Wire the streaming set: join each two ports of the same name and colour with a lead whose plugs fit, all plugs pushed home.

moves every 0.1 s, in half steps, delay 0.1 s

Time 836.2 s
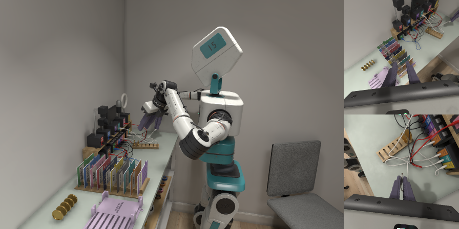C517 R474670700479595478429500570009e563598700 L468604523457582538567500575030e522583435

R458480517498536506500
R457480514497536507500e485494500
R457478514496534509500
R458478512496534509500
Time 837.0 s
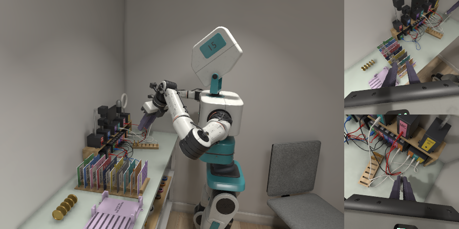C517 R454660707457590490478500597009e557598699 L468604523457582538567500575030e522583435

R459478510499534513500
R456480512498534514500
R452484514500532515500
R445490516501530513500
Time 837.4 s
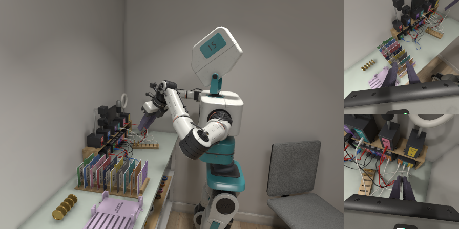C517 R446656709448585500500500600009e556598699 L468604523457582538567500575030e522583435

R435500515501524509500
R428508515501518507500
R441510512
R459508509
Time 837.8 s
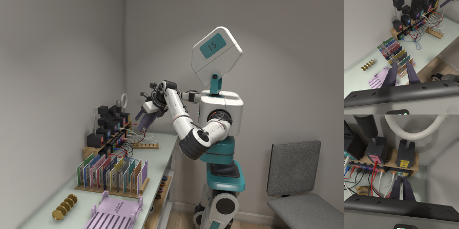C517 R431657712443582509516501599009e546601696 L468604523457582538567500575030e522583435

R481504505
hold
R500500500
hold
hold
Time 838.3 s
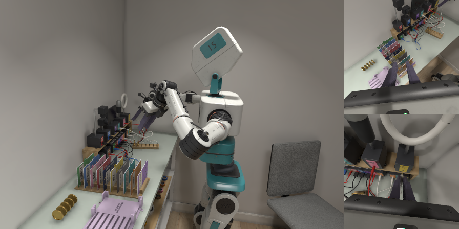C517 R428658713443582509516500599009e540602693 L468604523457582538567500575030e522583435

hold
R495500502500500504500
R489500504501500507500
R489500504501500509500
R489502504501502509500
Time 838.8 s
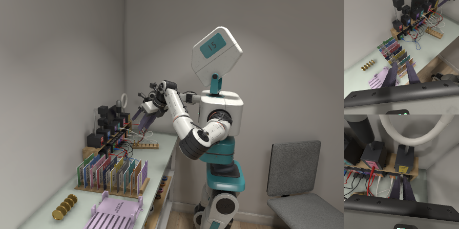C517 R426658713441580510516500599009e540603693 L468604523457582538567500575030e522583435

R490502502
R491500501
R490498502
R490498502
